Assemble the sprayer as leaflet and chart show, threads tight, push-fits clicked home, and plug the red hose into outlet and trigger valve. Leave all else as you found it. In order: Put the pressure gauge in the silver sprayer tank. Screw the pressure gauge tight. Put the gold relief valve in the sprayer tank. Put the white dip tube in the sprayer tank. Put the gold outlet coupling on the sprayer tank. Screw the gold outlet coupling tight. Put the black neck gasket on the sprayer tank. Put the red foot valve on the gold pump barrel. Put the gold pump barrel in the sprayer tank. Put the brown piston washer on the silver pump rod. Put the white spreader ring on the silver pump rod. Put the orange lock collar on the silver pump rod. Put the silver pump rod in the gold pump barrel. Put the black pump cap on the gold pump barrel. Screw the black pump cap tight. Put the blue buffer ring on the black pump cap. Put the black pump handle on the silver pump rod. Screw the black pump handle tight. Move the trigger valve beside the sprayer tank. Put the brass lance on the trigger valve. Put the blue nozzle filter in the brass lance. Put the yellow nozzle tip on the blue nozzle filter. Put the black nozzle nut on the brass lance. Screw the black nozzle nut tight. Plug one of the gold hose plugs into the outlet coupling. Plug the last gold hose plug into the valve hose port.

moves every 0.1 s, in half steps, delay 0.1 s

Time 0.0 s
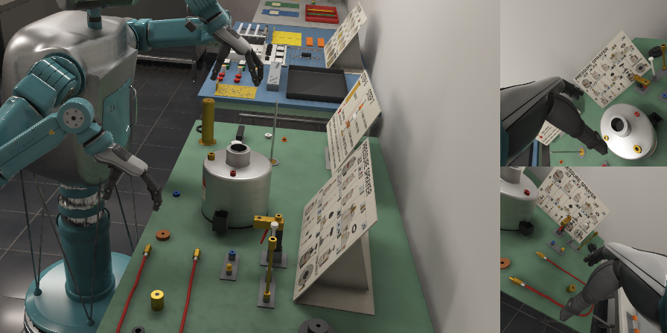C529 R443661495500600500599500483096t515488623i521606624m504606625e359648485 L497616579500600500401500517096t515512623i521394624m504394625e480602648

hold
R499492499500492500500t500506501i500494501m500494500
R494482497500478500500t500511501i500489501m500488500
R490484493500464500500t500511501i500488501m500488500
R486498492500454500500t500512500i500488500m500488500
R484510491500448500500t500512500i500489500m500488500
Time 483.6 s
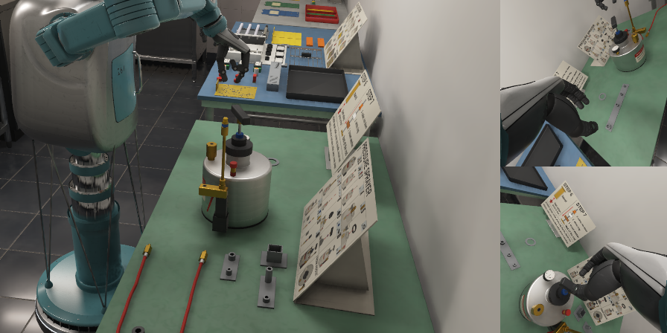C529 R494618588496600494597506525011t515528624i515565625m506543574e443563517 L473623698500600500418500558039t515480624i523426626m506426625e401599756

hold
hold
hold
hold
hold
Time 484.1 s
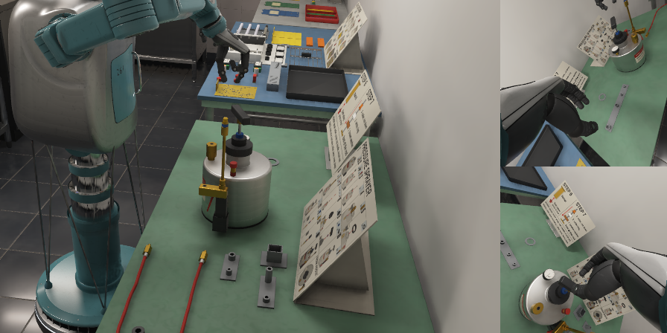C529 R494618587496600495597506525011t515528624i515565625m506543574e443563516 L472623698500600500418500558039t515480624i523426626m506426625e401599756

Rt500496501i500506502m500500504
Rt500484503i500518503m499505523
Rt500471502i506531501m498528544
Rt500467498i506529498m499552544
Rt500474496i505521496m500552526
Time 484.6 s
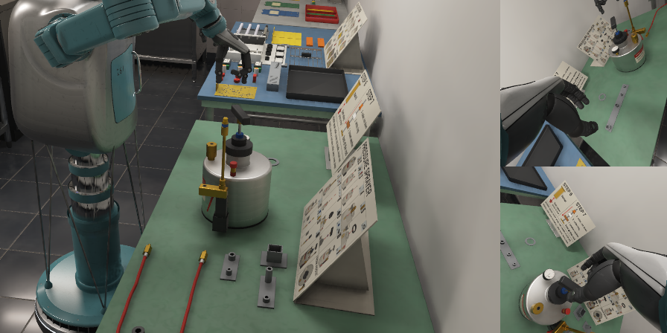C529 R494618587496600495597506525051t515508627i518590628m505557610e443563516 L472623698500600500418500558039t515480624i523426626m506426625e401599756

Ri504511497m502537507
Rm502518500
hold
R498504493500502500500t500502501i501494501m500496500
R489520459500508500500t500508501i501488501m500488500
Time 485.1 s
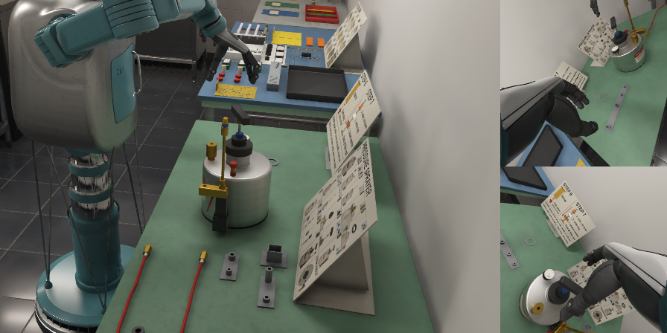C529 R494618587496600495597506525096t515488623i523605624m506606625e443563516 L472623698500600500418500558039t515480624i523426626m506426625e401599756

R479536423501516499500t500511501i500486500m500488500
R477546404501520499500t500513501i500488500m500488500
R484548403500522500500i500488500m500488500e447536439
R496548403500522500500i500487500m500488500e446536447
R504546399500522500500t500503498i500489500m500488500e445538451
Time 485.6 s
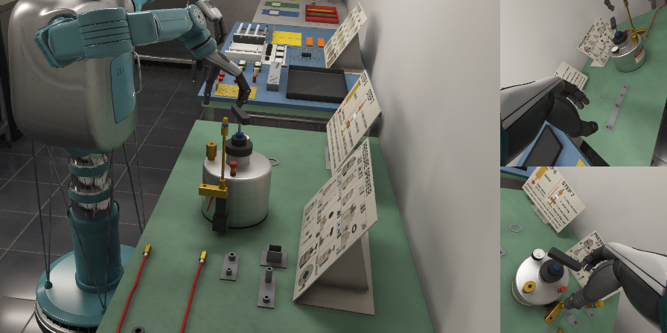C529 R490629566496600496599505509067t515503626i524584625m506586625e433570503 L472623698500600500418500558039t515480624i523426626m506426625e401599756

R501546394500522500500t500508499i500495500m500495500e440546452
R495546391500522500500t500510500i500497500m500495500e435546455
R485546390500520497500t500512500e427546461
R475548392500520497500t500503500i500497500m500497500e421546467
R467548395500522500500t501512498i500492499m500492498e417546471
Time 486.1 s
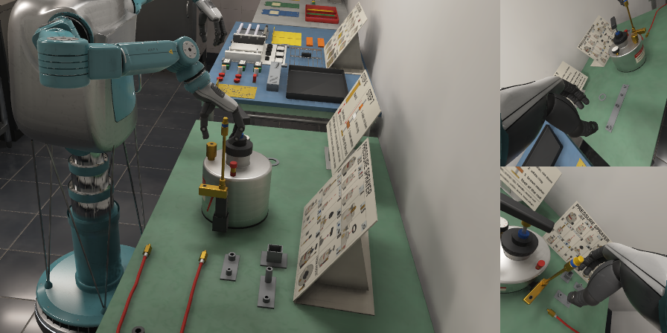C529 R489641537496600498599503490046t515515625i524576625m506576625e416582490 L472623698500600500418500558039t515480624i523426626m506426625e401598756

R463546396500522500500t500502500i501500500m500499500e416544479
R455546402499520499500t500508499i500498499m500497499
R449546408499520499500t500498501i500504501m500504501
R445546415499522499500
R442546421500522497500
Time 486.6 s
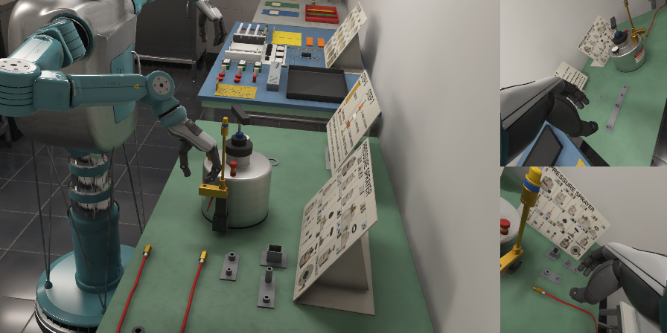C529 R477654511497600499595503470039t515520624i524574625m506574625e393594485 L472623698500600500418500558039t515480624i523426626m506426625e401598756

R447546420501522499500i500501500
R455546417500522500500e442528512
R463548411499520499500
R470546406499520499500
R470546403500522500500
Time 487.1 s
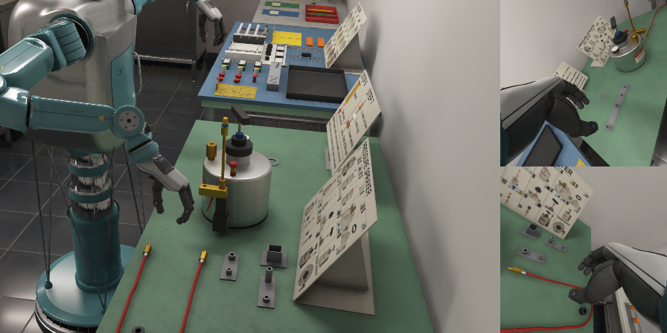C529 R465666488498600500588501452042t515518625i524575626m506576625e375602487 L472623698500600500418500558039t515480624i523426626m506426625e401599756

R470546403499522499500
R472546405499522499500e499490499
R472546405500522497500e510484495
R473548409500520497500e520484494
R475552416499518499500e529488492
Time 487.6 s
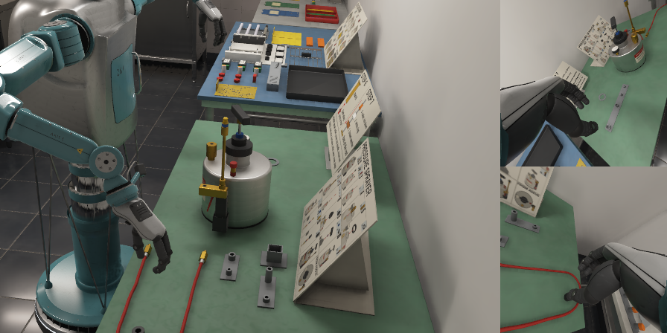C529 R457679462499600500576501436042t515518625i524575626m506576625e373600487 L472623698500600500418500558039t515480624i523426626m506426625e401599756

R482560437499514499500e544492492
R489572459499508499500e556496490
R495580482
R498582496500502500500
R501552501
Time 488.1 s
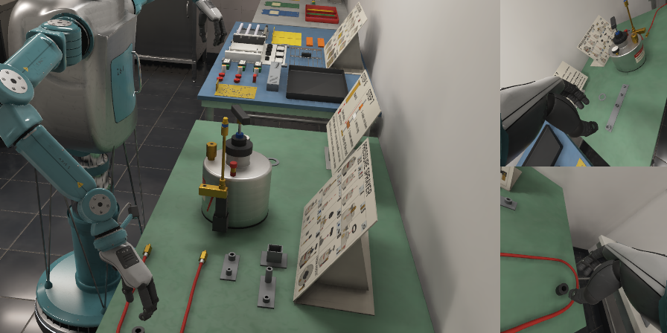C529 R454698450500600500571500429042t515518625i524575626m506576625e386599485 L472623698500600500418500558039t515480624i523426626m506426625e401598756

hold
hold
hold
hold
hold
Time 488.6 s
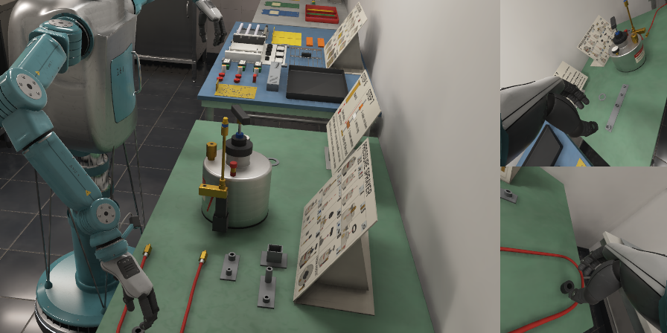C529 R454702450500600500570500429042t515518625i524575626m506576625e392600485 L472623698500600500418500558039t515480624i523426626m506426625e401598756

R500500500
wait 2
R500520497
R497540497
R499544499
R500536500
